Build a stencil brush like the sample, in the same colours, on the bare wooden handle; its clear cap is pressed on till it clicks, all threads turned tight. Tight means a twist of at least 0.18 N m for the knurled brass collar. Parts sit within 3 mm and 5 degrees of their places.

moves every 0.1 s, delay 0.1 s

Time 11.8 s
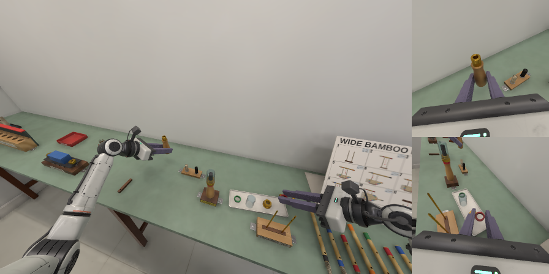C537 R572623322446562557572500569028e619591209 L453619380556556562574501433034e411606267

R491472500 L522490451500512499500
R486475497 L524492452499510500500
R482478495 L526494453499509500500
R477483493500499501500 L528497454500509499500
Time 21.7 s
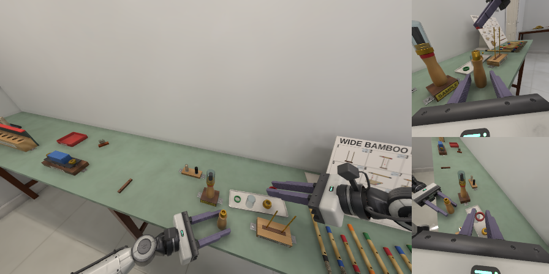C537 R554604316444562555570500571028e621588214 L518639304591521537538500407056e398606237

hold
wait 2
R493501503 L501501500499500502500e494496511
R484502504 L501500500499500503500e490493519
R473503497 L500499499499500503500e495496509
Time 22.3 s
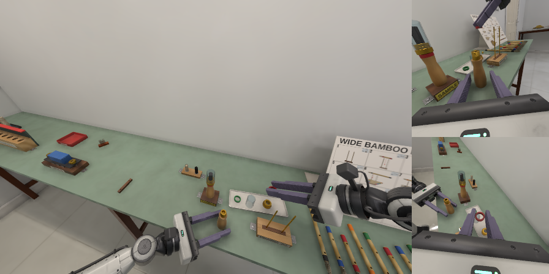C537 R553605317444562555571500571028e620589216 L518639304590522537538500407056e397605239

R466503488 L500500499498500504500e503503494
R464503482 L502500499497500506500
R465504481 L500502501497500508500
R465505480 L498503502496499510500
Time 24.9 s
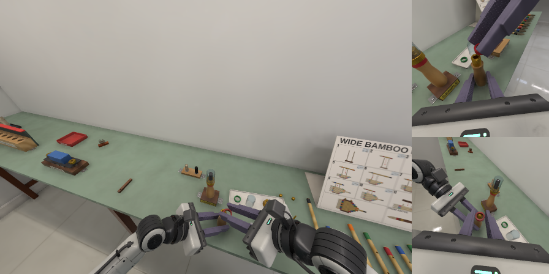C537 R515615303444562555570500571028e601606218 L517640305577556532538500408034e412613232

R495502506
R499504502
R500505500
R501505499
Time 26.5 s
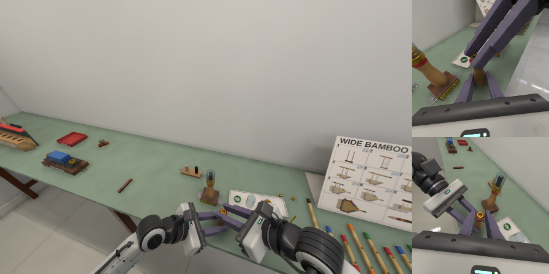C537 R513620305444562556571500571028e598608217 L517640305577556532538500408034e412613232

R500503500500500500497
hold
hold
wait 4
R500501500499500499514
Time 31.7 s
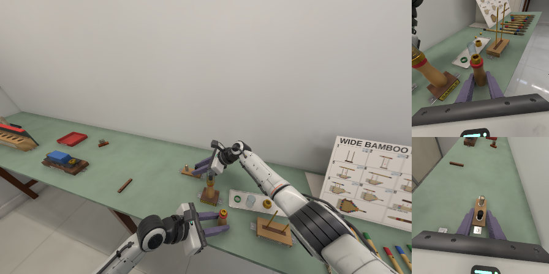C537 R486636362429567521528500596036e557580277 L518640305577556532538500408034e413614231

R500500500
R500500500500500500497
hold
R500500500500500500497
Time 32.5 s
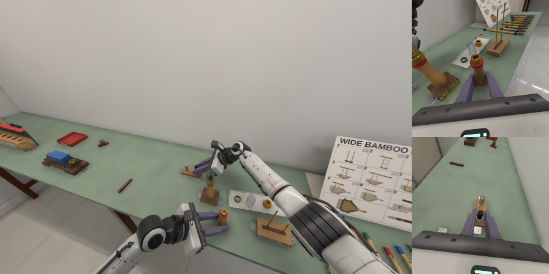C537 R486636362429567521528500596024e557580277 L518640305577556532538500408034e413614231

hold
R500500500500500500497
hold
R500501500500500500497
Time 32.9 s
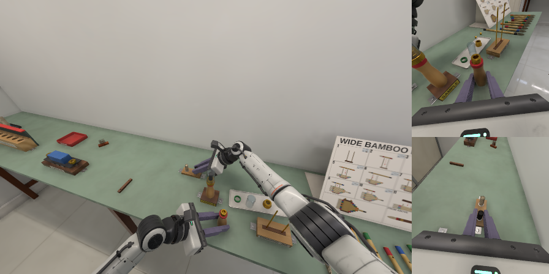C537 R486636362429567521528500596018e557580277 L518640305577556532538500408034e413614231

hold
R500500500500500500497
hold
hold
hold
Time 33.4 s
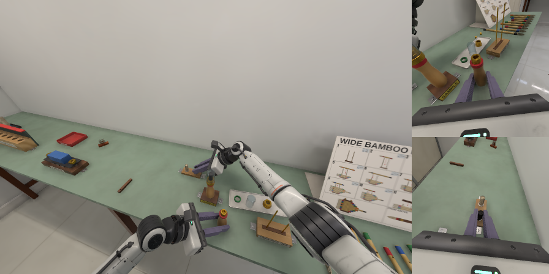C537 R486636362429567521528500596015e557580277 L518640305577556532538500408034e413614231

R500492500
R501482501
R508472500500502500500
R516465498499504500500
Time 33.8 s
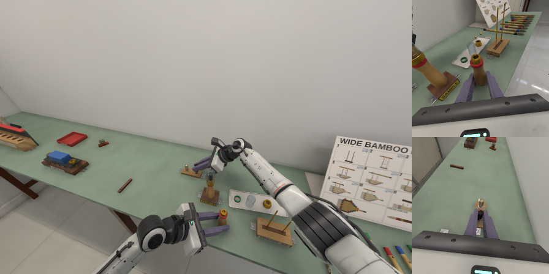C537 R486631362429567521529500596015e559580277 L518640305577556532538500408034e413614231

R525461496499506500500e531506492
R533460495500508500500
R537462493500509501500
R538464489500509501500
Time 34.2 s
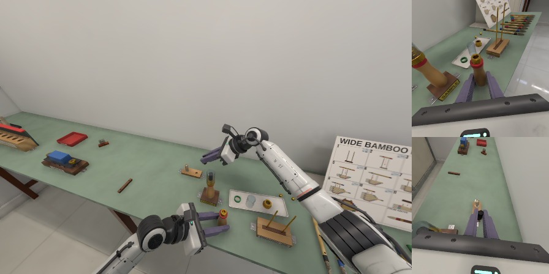C537 R499614360432567529539500592015e573583274 L518641305577556532538500408034e413614231

R537469482500509500500
R537476474500508500500
R535486465500507501500e535513470
R530495458499506501500
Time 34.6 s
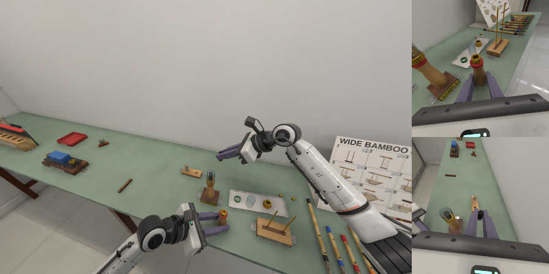C537 R515602351437567539551499586015e590585266 L518641305577556532538500408034e413614231

R522503453499506500500
R514508451500505500500
R502513450
R493515451499501501500
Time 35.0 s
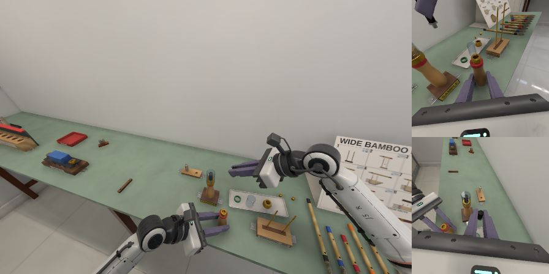C537 R524603330440567544559499581015e604591249 L518640305577556532538500408034e413614231

R490515458
R491512468
R495507483
R498502495
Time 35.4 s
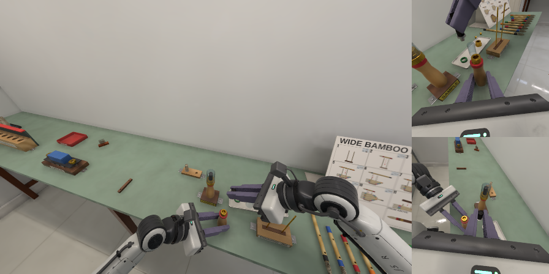C537 R521609314440567544560500580015e608595236 L518640305577556532538500408034e413614231

R499500500
hold
hold
hold
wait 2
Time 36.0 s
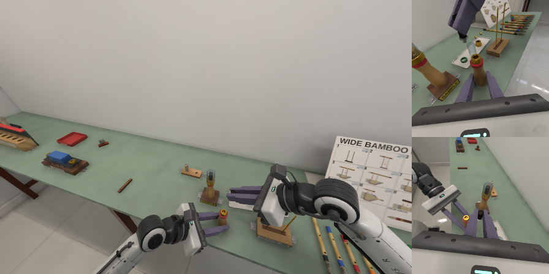C537 R521609313440567544559500581015e608596235 L518640305577556532538500408034e413614231

hold
R497501496
R492502491
R487503486
R485503484501500499500
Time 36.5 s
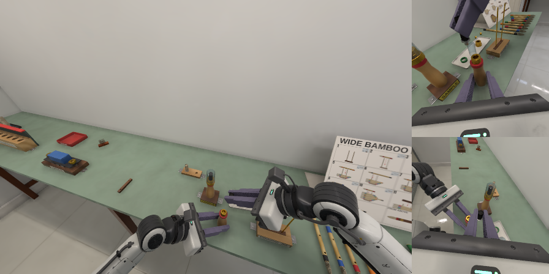C537 R518609311440567544559500581015e608596234 L518640305577556532538500408034e413614231

R487503485
R491502489
R495503494
R498504498
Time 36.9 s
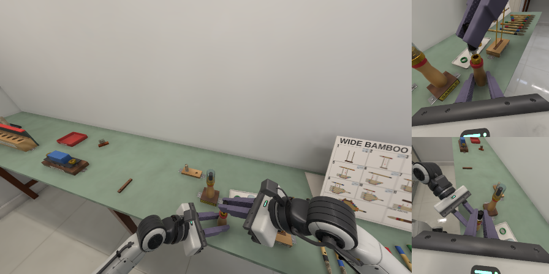C537 R513611305441567545559499580015e606599233 L518640305577556532538500408034e413614231

R500505500
R500505501
R501503500
hold
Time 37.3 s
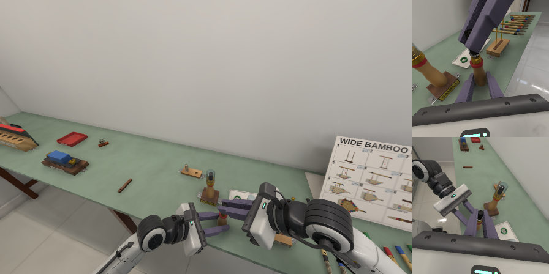C537 R513612305440567545559499581015e605599232 L518640305577556532538500408034e413614231

R500501500
R498501501
R499501501
R500501500
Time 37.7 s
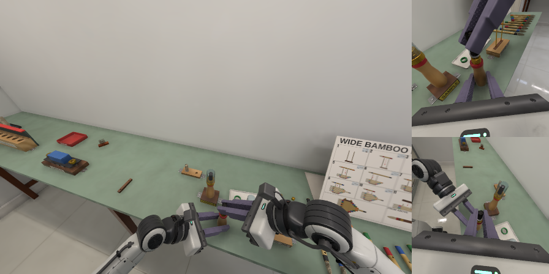C537 R513613305440567544559499581015e605600232 L518640305577556532538500408034e413614231

R501504500
R501506500
hold
R500501500
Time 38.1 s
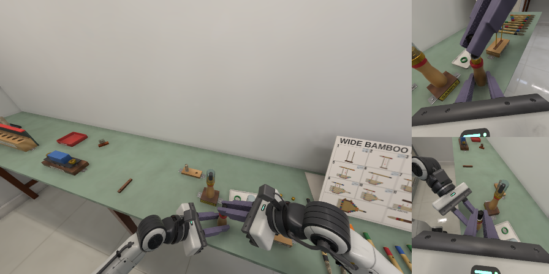C537 R513614305440567544559499581015e606600231 L518640305577556532538500408034e413614231

hold
hold
R500501500500500500519
hold
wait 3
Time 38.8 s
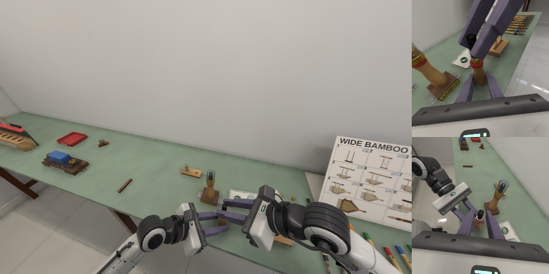C537 R513615305440567545559499581034e606600230 L518640305577556532538500408034e413614231

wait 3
R503492498
R506484497500500500503
R510478501
R511477508499500499508e503491515
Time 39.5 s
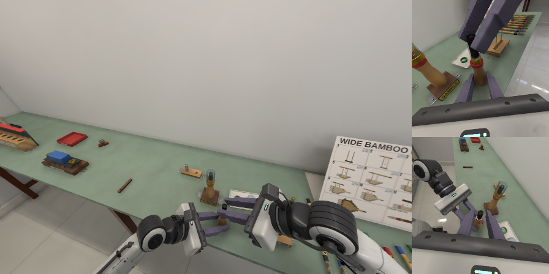C537 R514611304440567545559499581034e607599231 L518640305577556532538500408034e413614231

R511481526499499498500e496491526
R510488543498499497503
R516493546497498495500 L499503500
R524495541496497493500
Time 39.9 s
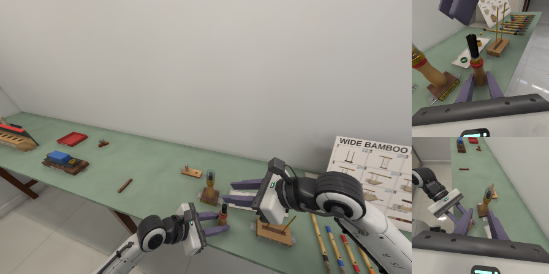C537 R518605317442569543559499581045e605596243 L517643306577556532538500407034e413616233

R532499532495495489500
R538503524494494486500
R540510515493494484500
R540518507492494484500
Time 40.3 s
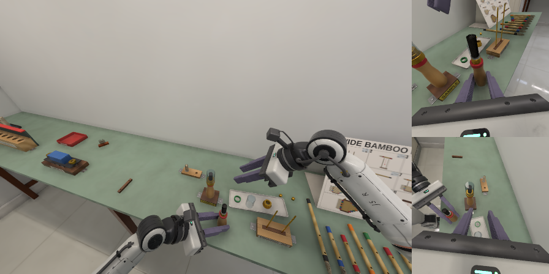C537 R532603330451581533552497585045e606584255 L518641305577555532538500408034e413614231

R535522501492494484500
R530524496492494484500
R527528492492493484500
R527531489492493484500
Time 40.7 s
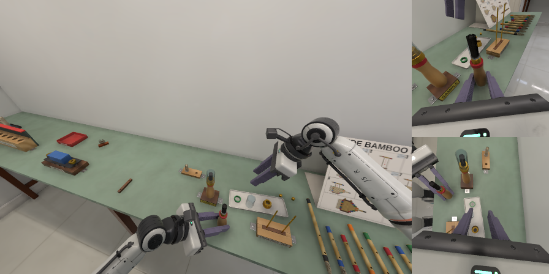C537 R546610331467592520544496590045e606577260 L518641305577555532538500408034e413614231

R528532488493494484500
R527532487493494485500
R523528489493495487500
R517521492495496490500
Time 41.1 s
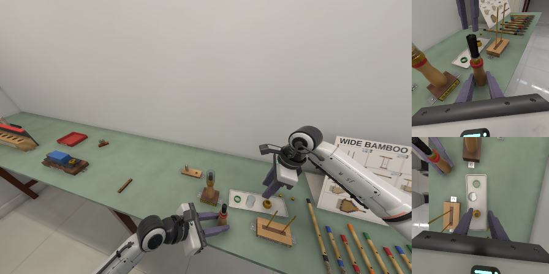C537 R559626325491599505532498595045e606576261 L518641305577555532538500408034e413614231

R509511496
R503503498499499498500
R501500500
hold
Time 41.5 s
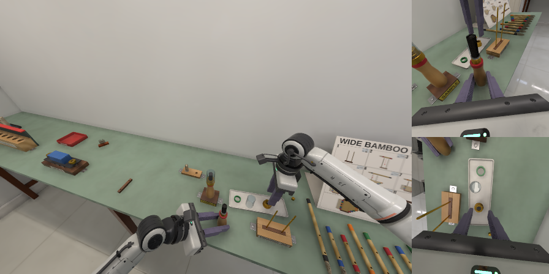C537 R564631323500600501528500596045e605576261 L518641305577555532538500408034e413614231

hold
hold
hold
R498507498500500500496
R496515496500501501500e498510495
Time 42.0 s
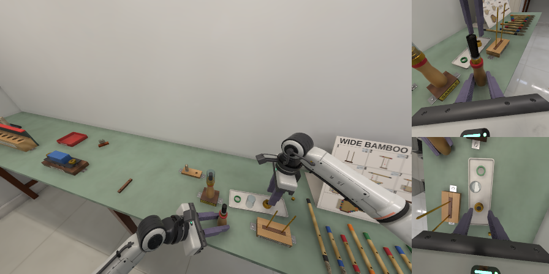C537 R564631323500600500528500596045e605576262 L518641305577555532538500408034e413614231

R497518497e497511495
R499517499500500500500
R500515500
R500511500
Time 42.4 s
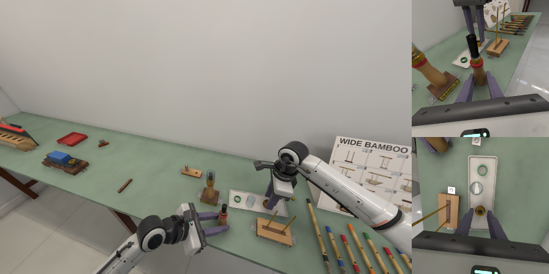C537 R563639322500600500529500596041e604579260 L518641305577555532538500408034e413614231

R500506500
hold
hold
R500500500500500500477
hold
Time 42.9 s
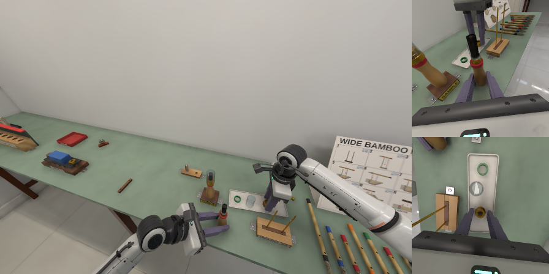C537 R563641322500600500529500596041e604580259 L518641305577555532538500408034e413614231

hold
hold
hold
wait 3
R500492500
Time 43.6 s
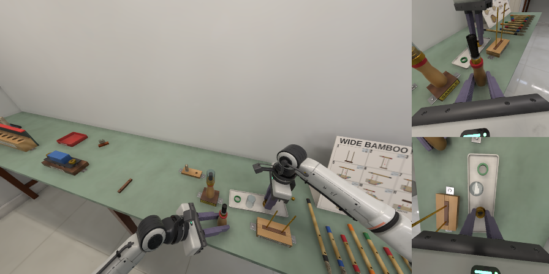C537 R563641322500600500529500596027e604580259 L518641305577555532538500408034e413614231

R499483500
R493473498500497500500
R485467494500493500500e502485509
R475466490500489500500e503476513
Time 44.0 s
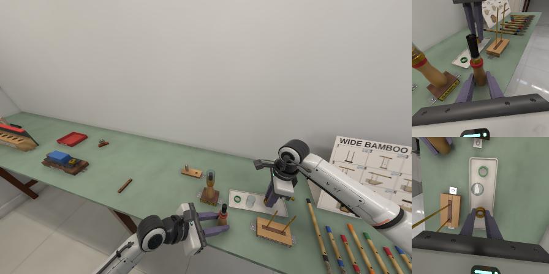C537 R562634322500600500527500596027e605578261 L518641305577555532538500408034e413614231

R467467486500485500500e502467517
R463467484499483500500e498464519
R463467484499483501500e493466519
R462467484499483501500e489467519
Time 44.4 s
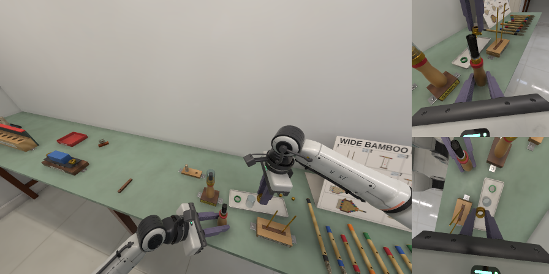C537 R551621317501600501509499600027e605565267 L518640305577555532538500408034e413614231

R464468484499483501500e487467518
R469473487499486501500e486472515
R477479490500490501500e487481511
R487489495500494500500e492492506
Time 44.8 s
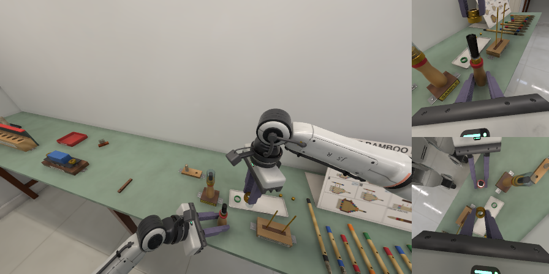C537 R535607310500600500484499599027e600551275 L518640305577555532538500408034e413614231

Re497499502
hold
hold
R500500500
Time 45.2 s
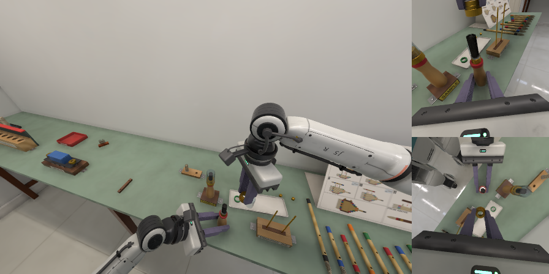C537 R530603307500600500477500597027e598549276 L518641305577555532538500408034e413614231

hold
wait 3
R492501498
R483502496
R475502495
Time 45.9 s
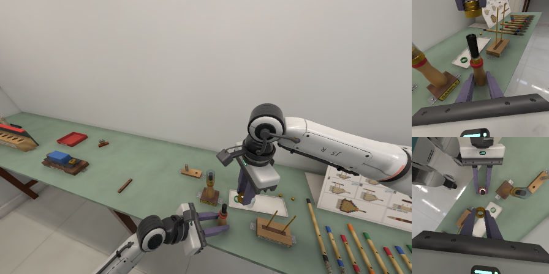C537 R528603307500600500477500597027e597549277 L518641305577555532538500408034e413614231

R470503493
R472503494
R479503495
R489504497
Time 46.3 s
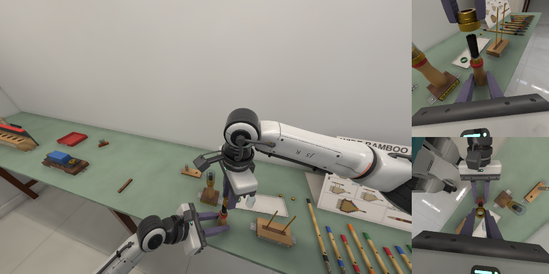C537 R517605304500600500477500597027e588550281 L518641305577555532538500408034e413614231

R497508499
R500512500
R501516501
R501517501
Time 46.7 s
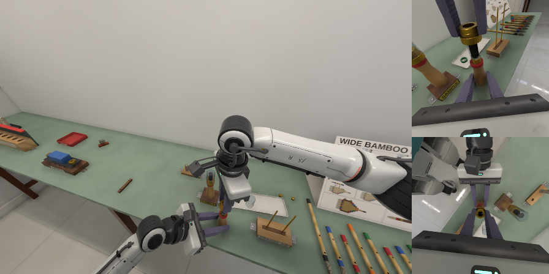C537 R514608303500600500477500597027e586552282 L518641305577555532538500408034e413614231

R500517500
R500513500
R500510500500501500500
R500506500500508500500
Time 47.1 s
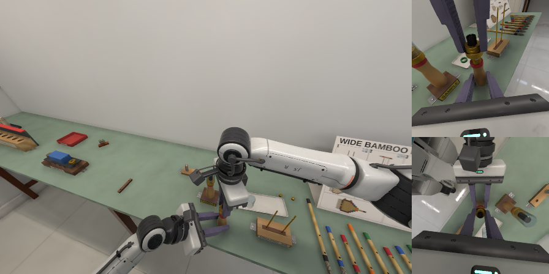C537 R515615303500600500477500597027e586555281 L518641305577555532538500408034e413614231

R500503500500516500500
R500502500500519500500
R500502500500519500500
R500502500500518500500
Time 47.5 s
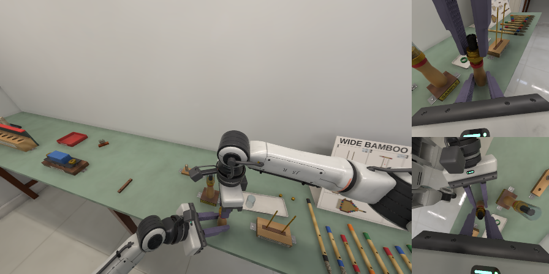C537 R515617303500600500500500600027e586557281 L518641305577555532538500408034e413614231

R500501500500518500500
R500501500500519500500
R500502501500518500500
R500501501500511500500
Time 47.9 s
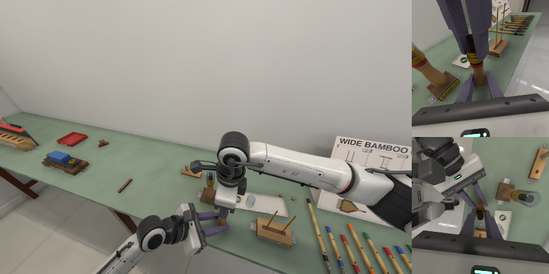C537 R515618303500600500528500596027e586558281 L518641305577555532538500408034e413614231

R500500500
hold
hold
R500502500
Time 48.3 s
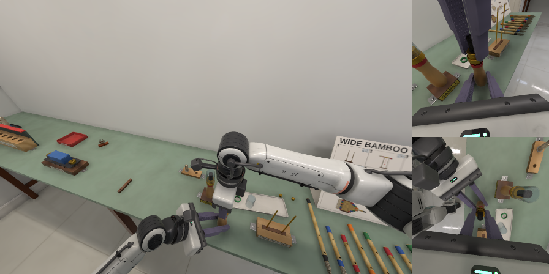C537 R515618303500600500534500594027e586559280 L518641305577555532538500408034e413614231

R500503500500503500500
R500502500500522500500
R500501500500542500500
R500501500501551500500
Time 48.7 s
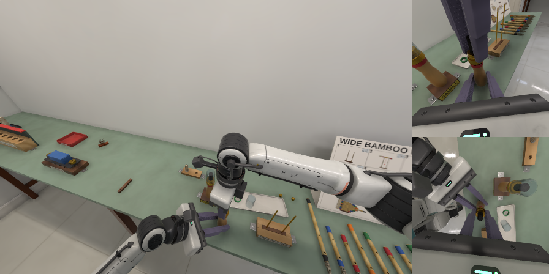C537 R515618303500600500555500584027e586559280 L518641305577555532538500408034e413614231

R500501500501552500500
R500501501500552500500
R500501501500552500500e500498501
R500501500500553500500
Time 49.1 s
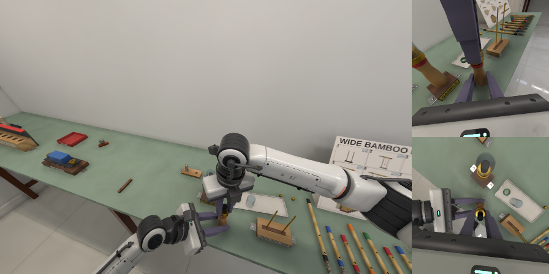C537 R515619304500600500598500521027e585562280 L518641305577555532538500408034e413614231

R500501500500553500500
R500501500500552500500e499503499
R500501500500552500500e501494501
R500501500500553500500
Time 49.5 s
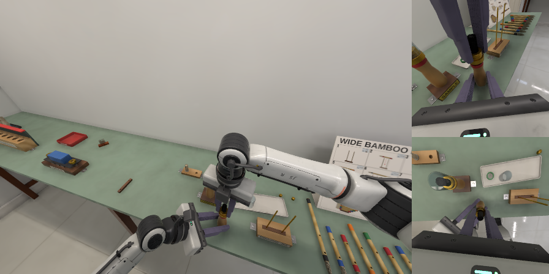C537 R515618303500600500583500445027e585562280 L518641305577555532538500408034e413614231

R500501500500553500500
R500501500500552500500
R500501500500549500500
R500501501500531500500
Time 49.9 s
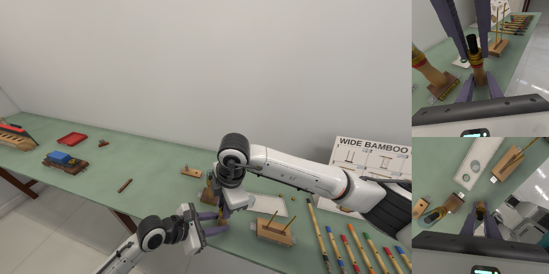C537 R515619303499600500520500402027e585563279 L518641305577555532538500408034e413614231

hold
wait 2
R500502500500500500515
hold
hold
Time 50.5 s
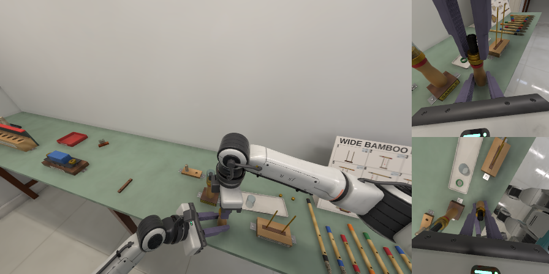C537 R514621305499600500501500400027e584567281 L517643306577555532538500407034e412616233

hold
R500501501
hold
R499499500500488500500
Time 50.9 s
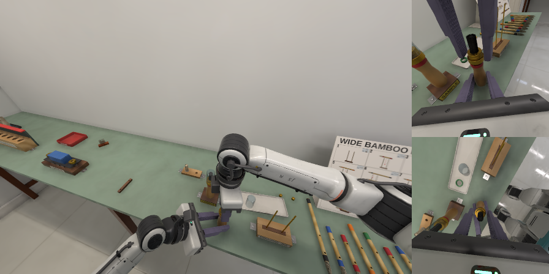C537 R515619303500600500501500400042e585565279 L518641305577555532538500408034e413614231

R499500500500466500500
R500501500500451500500
R501501500500447500500
R500500500500446500500
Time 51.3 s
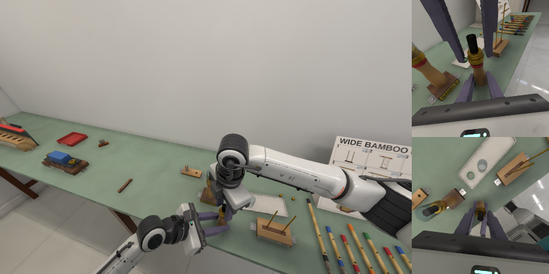C537 R515619303500600500552500415042e585563280 L518641305577555532538500408034e413614231

R500500500500446500500
R500501501500446500500
R500501501500446500500
R500501500500446500500
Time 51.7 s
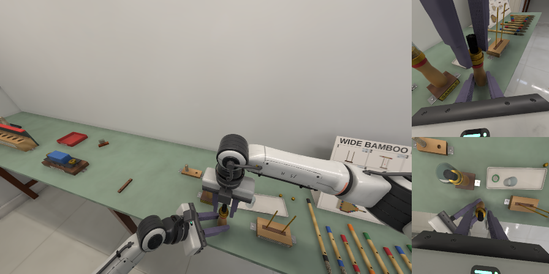C537 R515619304500600500595500470042e586559280 L518641305577555532538500408034e413614231

R500501500500446500500
R501501500500446500500
R500500500499446500500
R500500500499446500500
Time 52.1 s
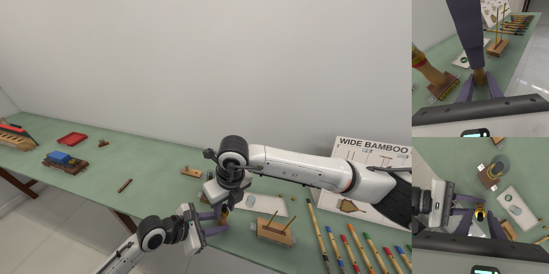C537 R515620303500600501587500549042e587556281 L518641305577555532538500408034e413614231

R500501500500446500500
R500501501500446500500
R500501501500446500500
R500501500499446500500
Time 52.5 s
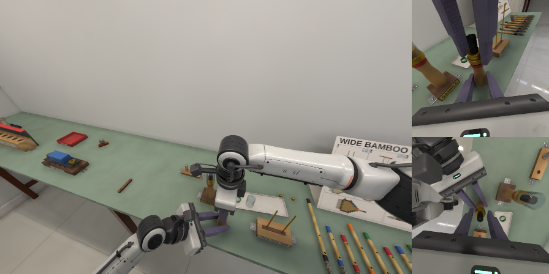C537 R515620304500600500523500597042e587553281 L518641305577555532538500408034e413614231

R500501500499446500500
R500501500500446500500
R500501500500446500500
R500500500500446500500
